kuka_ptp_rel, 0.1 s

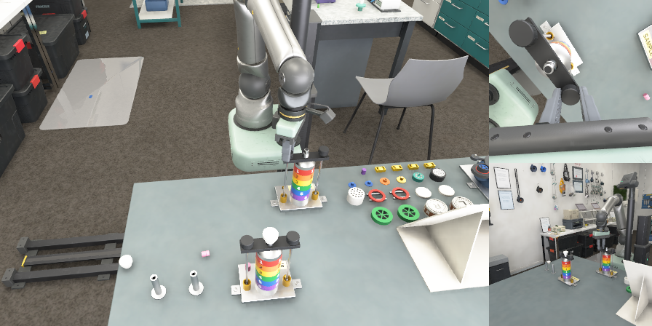R joints -58 13 42 104 -10 67 131, 6 445 199, 0 0 -100, 47 88 0, 25. Torso joints 437. Camera 188 1133 789, -7 -74 -66, -100 10 0

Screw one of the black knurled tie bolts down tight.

GRIP(0.5)
